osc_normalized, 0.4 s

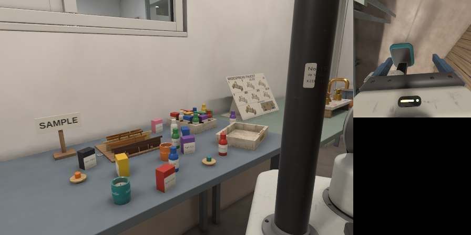R 430 -236 290, 0 0 -100, 0 -100 0, 110. Base. Camera -448 183 368, 88 41 -25, 42 -91 -3

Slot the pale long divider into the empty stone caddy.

[0.003, 0.007, -0.002, 0.002, -0.002, 0.013, -1.00, 0.341, 0.041, 0.392]
